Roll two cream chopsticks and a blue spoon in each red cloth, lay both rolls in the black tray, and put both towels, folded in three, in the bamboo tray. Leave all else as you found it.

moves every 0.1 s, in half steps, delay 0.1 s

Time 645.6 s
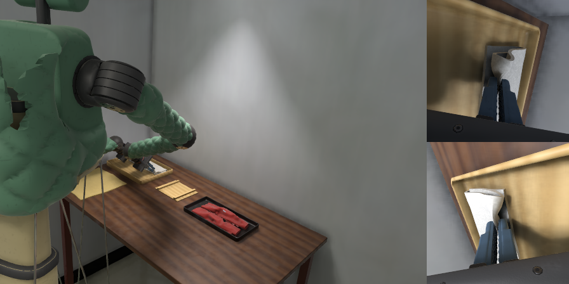C520 R434731732547570554454572448004e480632617 L402731760540569560553429546005e309675622

hold
hold
hold
R496490493 L498492492
R494484487 L494484487
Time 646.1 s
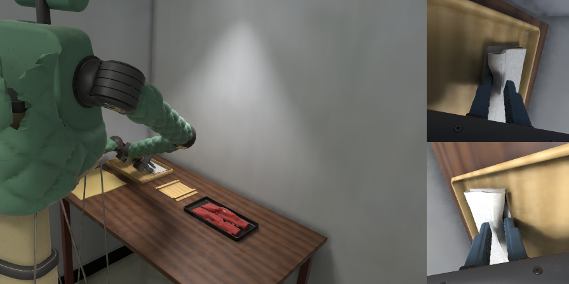C520 R434731732547570554454572448019e480632617 L402730760540569561553429546019e309675622

R489478483 L490476480
R485472478 L488472477
R485472478 L486474476
R486476480 L489476478
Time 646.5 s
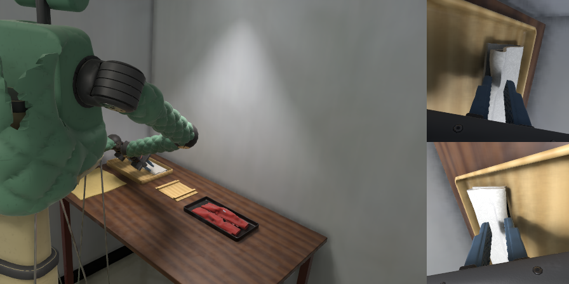C520 R431727729547570554454572448019e483631617 L400727757540569561553429546019e305676620

R490482485 L494480483
R495486489 L496486488
L496492493
hold
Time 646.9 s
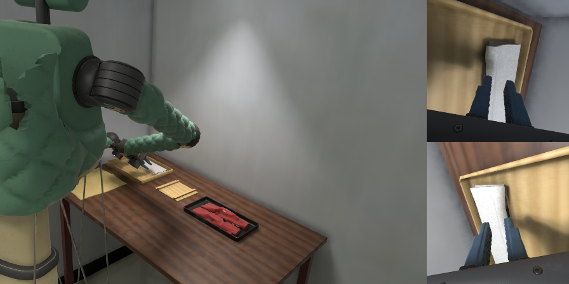C520 R429723726547570554454572448019e485630616 L398723753540569561553429546019e301676618

R501496497 L501496497
hold
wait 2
R496486488498500501500e492494506 L495486489495494498503
R492474479496500504503 L489474483488488495504
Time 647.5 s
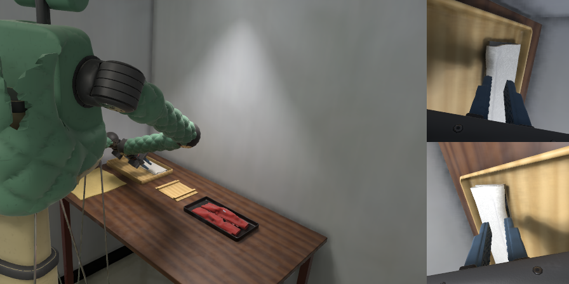C520 R429723726547570554454572448019e485630616 L398723753540569561553429546019e301676617

R489462472493500508500 L485464474483484493500
R485460465491500509505 L480458469480480492500e513508491
R484460463488500508500 L480460468478478491500
R485466465488500508500 L480464469478478491504
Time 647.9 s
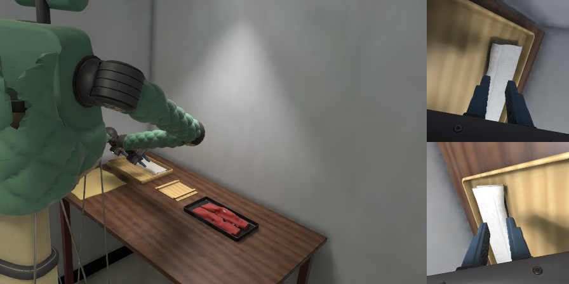C520 R426716721544574551451567444024e490627616 L394716749537574556544433560023e300678614

R486472467489500510500 L481470471478478491500
R485482470491500509503 L482480473478476491500
R486486471492500506500e501498502 L483486475480474492500
R486488471492500506500e499498503 L483488475484474490500
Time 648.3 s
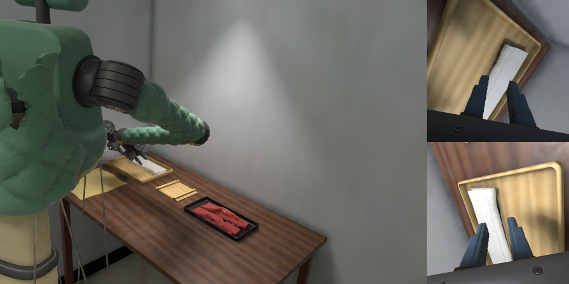C520 R422711714538581545447559439027e494625614 L390710743533581549527442577027e301680610

R486488471494500505500e499502498 L484490472485472492500
R486490471494500505500e499502498 L483488475483472493503
R489492472494500505500 L484490477483472493500
R489492474494500505503 L486492476485472492504
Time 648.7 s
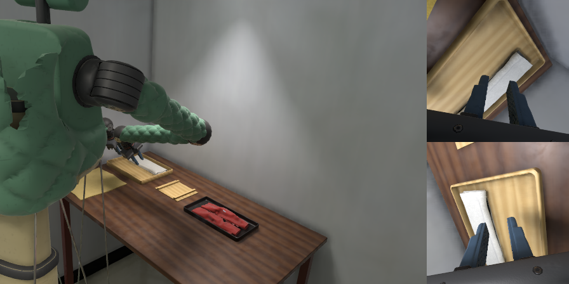C520 R419709708535585540444553436027e496625614 L385709737529585545506452587027e305683605

R488492475492500506500 L486492476485472492500
R486492476492500506503 L484492477485472492500e536508491
R485492474494500505500 L485492478485472492500
R487494473494500505500 L484494477483472493500
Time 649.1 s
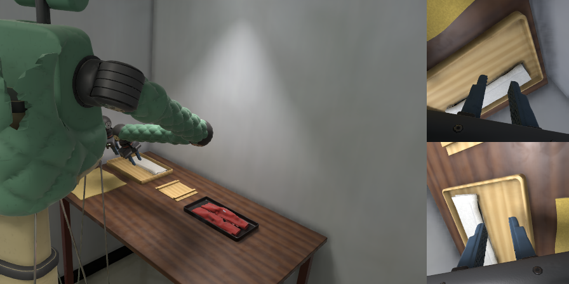C520 R416708703531588535442547433031e498625612 L382707733525588540484463591031e310685601

R488496475494502505500 L484494477483472493500
R486494476494500505500 L484494477485472492503
R483494475492500506503 L484496477485472492500
R483496475492500506504 L483496475485472492505
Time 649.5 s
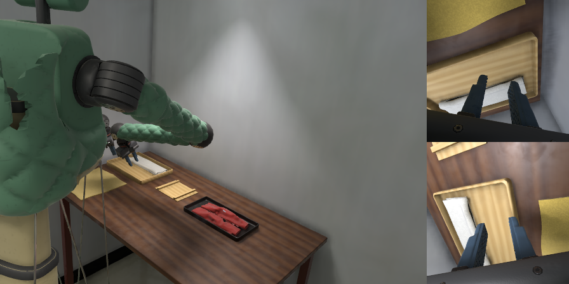C520 R412707698527591531440542432031e498627611 L378707728523591534462476589031e315687597

R481498476495500507500 L480498474486470494500
R481498476496500504500 L481498476487470497500
R480498474494500505500 L480498477490470498500
R478500473494500505503e490506503 L479498475490468498500e534504488
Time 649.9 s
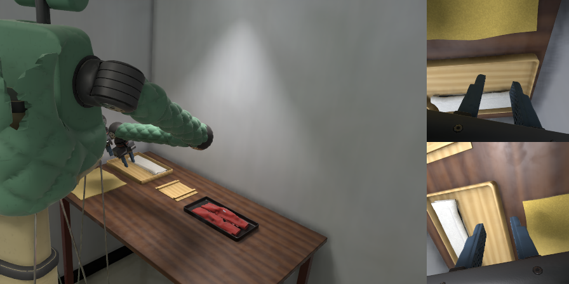C520 R408707693523593527438536430035e498629610 L374707723520593529442487581036e320689593

R478500473494500505500 L478500473488468499500e535504489
R478498473494500505500 L477500476488468499504e531502491
R478500473494500505500 L477500476490470498500
R476500474496500504503 L476500474490468498500
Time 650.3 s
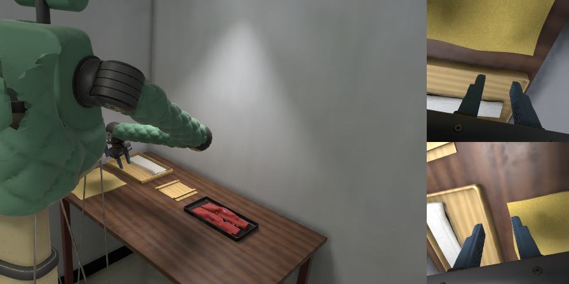C520 R403707688519596522437529428038e497630610 L368707718515595526424494565040e326691588

R477502476496500504500 L475500477490468498500
R477502476494500505500 L475500477489470496503
R476502474494500505500 L475502477489468496500
R477502476494500505500 L478502478488468499500
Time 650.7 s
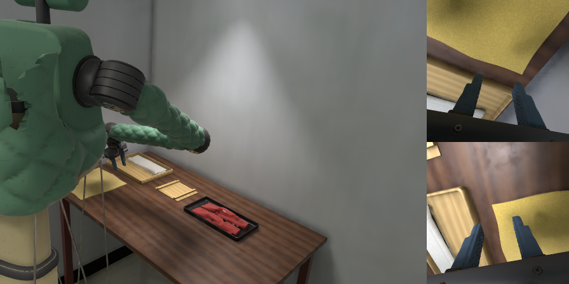C520 R398708683516597518436524427041e495633609 L363708714512597521411501545043e330692583

R480502477494500505500 L478500478488470499500
R480500477494500505503 L478502478490470498500
R478502478496500504500 L476502478493468499500
R479502479497500504500 L476500478494468501500
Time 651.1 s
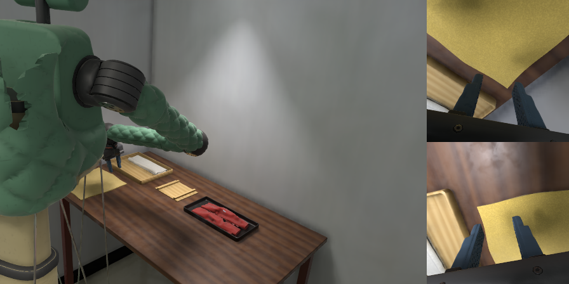C520 R392709678512598513435518426041e493635608 L357709709509598516403506523043e336692580

R478502478497500504500 L479502479496468500500
R477502480496500504500 L479502479496466500500
R475502481496500504500 L479504479494466501500
R476502483497500504500e483504506 L478504482494468501500
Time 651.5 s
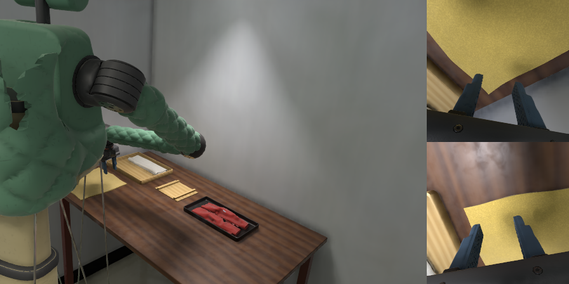C520 R387710674509599510435514426044e491638607 L352710705506599514400507497043e341692576

R476504483497500504500 L478504482496468500500
R477504485496500504500 L478502482496468500500
R477506485 L480502483496468500500
R475504486496500502500 L480504483496466502500e508498503
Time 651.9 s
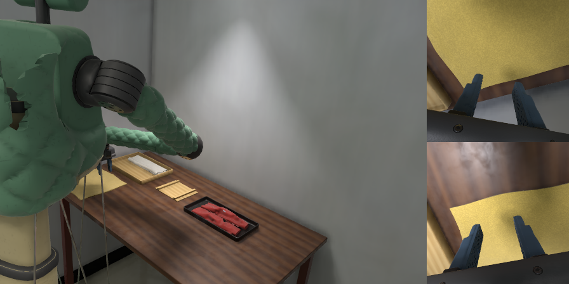C520 R382712671506600508434510425044e488639608 L347712701503599510404506472043e347692574

R474504484496500504500 L479504484494466501500e488502504
R476504487496500504500 L477504485496470500500e492500506
R485502492 L488502490498482501500
hold
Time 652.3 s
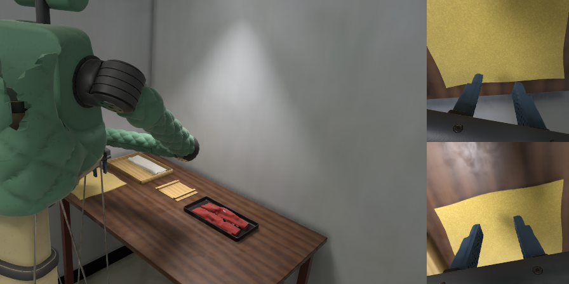C520 R376713668504600504434506425044e484642608 L342713699501600507414505449043e347692572

hold
R504498498
L501496497
hold
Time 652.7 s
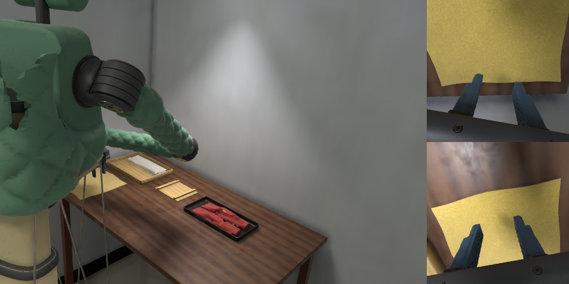C520 R375714668504600504434506425044e484642608 L342714698500600507415504447043e348692572

L498496496
hold
hold
hold
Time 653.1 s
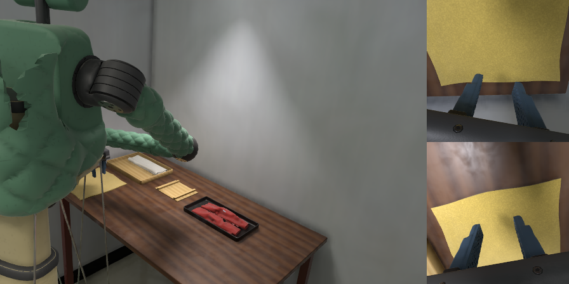C520 R375714668504600504434506425044e483642608 L341714698500600507415504447043e347692572

R493500495 L495500494497488499500
R484502490499500503500 L486502489497478499500
R484502490497500504500 L486502489497480499500e502498508
R488500495 L491500491498486501500e487500511
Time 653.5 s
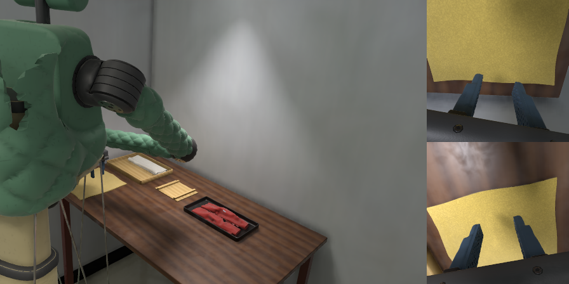C520 R373714667503600504434504425044e482643608 L339714697500600506421504439043e349692572

R493498495 L496498496498492501500e489500510
hold
L501496497
hold
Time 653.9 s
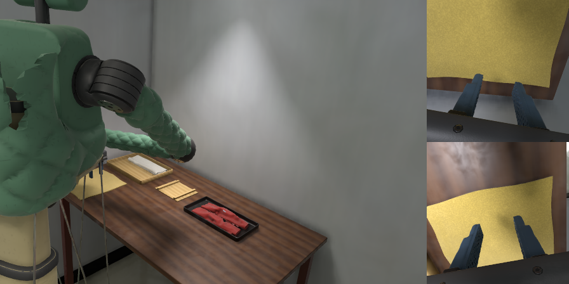C520 R372715667502600503434504425044e481643607 L338715696500600504424503435043e347692572

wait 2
R496506497 L497504495500496500500
R491514495498500501500 L494514492500494500500
R488522493 L490522489498492501500
R486526494498498501500 L489526487498488501500
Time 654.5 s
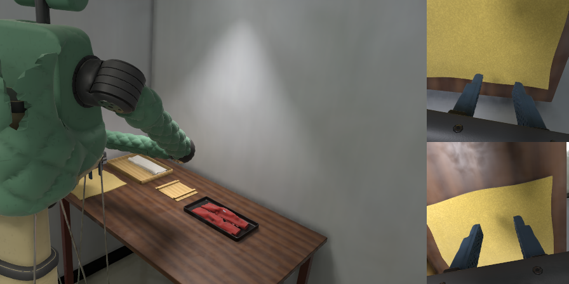C520 R371717667502600502434503425044e480644607 L338716696500600504426503433043e348692571

R487528495499498503500 L490528489498488501500
R488530495497500504500 L492530488496488502500e483504502
R492532493 L495530489498490501500e463506503
R493532495 L494532492498492501500e472504503
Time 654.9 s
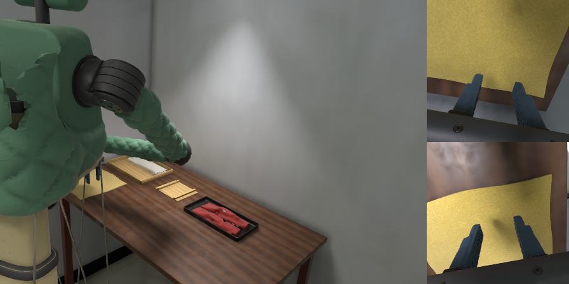C520 R368723666500600500434501424044e476647606 L335723694499600502432500427043e347693569

R495532494 L496532493e488500504
R497532495 L499532494e496500502
R500530496 L500528496e497500504
R501526497 L501524497
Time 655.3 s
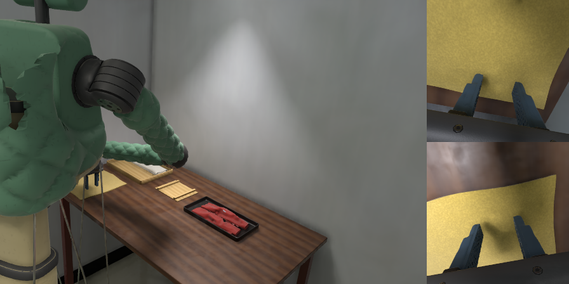C520 R366731665500600500435500424044e473650604 L334731693498600501435500424043e343693567

R501518497 L501518497
R501512497 L501512497
R501504497500498500497 L501504497
R501502497500500500490 L501502497
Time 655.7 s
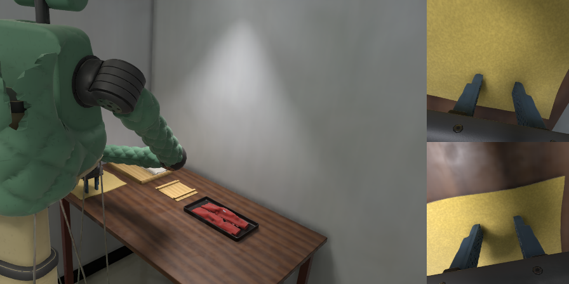C520 R366736665500600500434500424044e472652603 L334736693498600501435500424043e343693566

R501504497500500500497
R502502499500500500509
hold
hold
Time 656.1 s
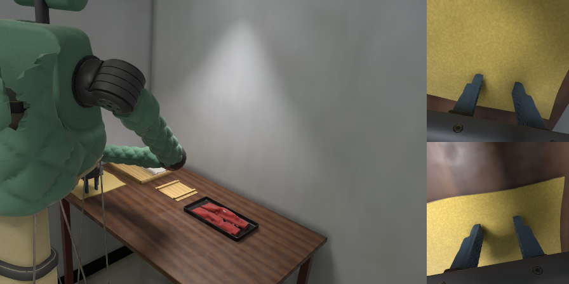C520 R366736665500600500435500424043e472652603 L334736693498600501435500424043e343693566

hold
R503502496500500500495 L503502496500500500496
R503502496500500500492 L503502496500500500492
hold
R504502496500500500492 L504502494500500500492
hold
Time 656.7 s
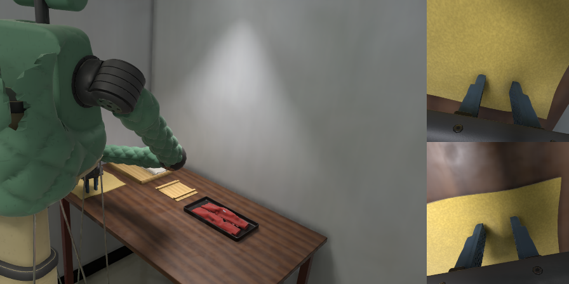C520 R366736665500600500435500424036e472652603 L334736693498600501435500424035e343694566

R506502495500500500494 L504502494500500500494
L505502493
R506502495500500500495 L506502495500500500495
L504502496
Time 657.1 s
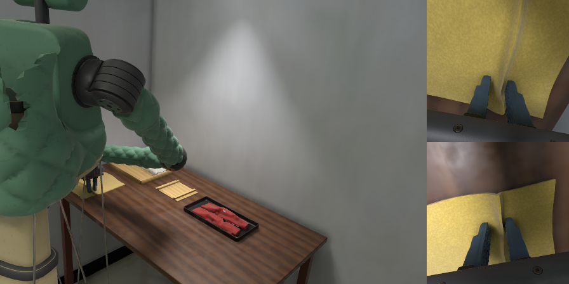C520 R367736665500600500435500424022e473652603 L335736692498600501435500424022e343694566

R504502494500500500494 L504502496499500498494
R505502493
R506504495500500500496 L504502496500500500496
L505502493
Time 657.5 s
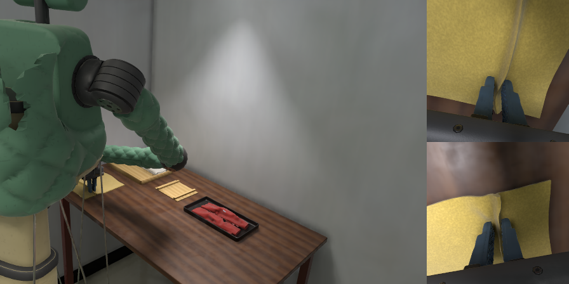C520 R367736664500600500435500424012e473652603 L335736692499600501435500424012e344694565

R506504495500500500496 L506502495500500500497
L504502496
R505504493 L504502496
R504504494499500498497
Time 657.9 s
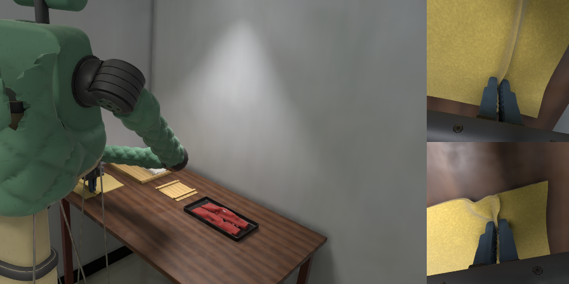C520 R368736664499600500435500424006e474652602 L336736691499600501435500424005e344694565

L503502496500500500497
hold
hold
R504492498502500499500 L503490501
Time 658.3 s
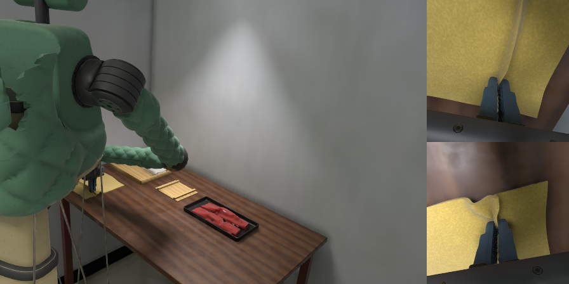C520 R368736664500600500435500424005e474652603 L336736691499600501435500424004e344694565

R506478499504502498500e505488511 L505476502501502497500
R508460503504502496500 L508458507504502496500
R508448507504500496500 L511448508507502496500
R511444508506500495500 L514444511508500494500
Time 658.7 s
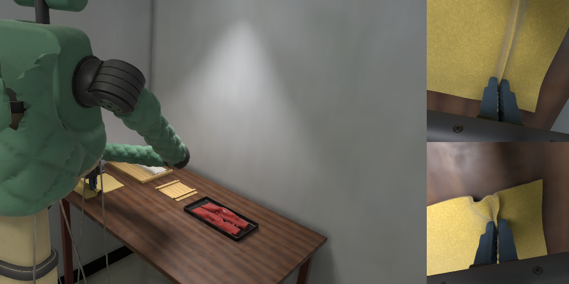C520 R369732664502600502434503425005e476650604 L337732692501600503434502425004e345694565

R514446511508500494500 L514446511508500494500
R516446514509500491500 L515444513510500493500
R518450514509502491500 L518448514509500491500
R519448515510500493500 L520448517509502491500e487500524
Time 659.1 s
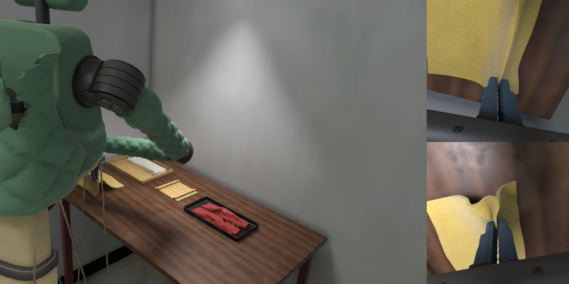C520 R371720667507599508435510425005e479645607 L340720695505599509435510425004e348693567

R521448516510500493500 L520448517510502493500e465502524
R521448516509500491500 L520448517510500493500e481500525
R520448519509500491500 L520448517509500491500e506494526
R522448518509500491500 L522448518509500491500e516492528
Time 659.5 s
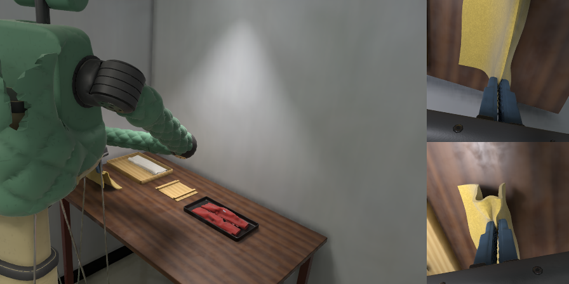C520 R376709671512598515435519426005e482639611 L344709699511598516435519426004e344693570

R525448519511500490500 L525448519509500491500
R525454519509500491500 L525452519510500493500
R524454522510500493500e512466519 L526452521510500493500
R527458522510500493500 L527458522510500493500
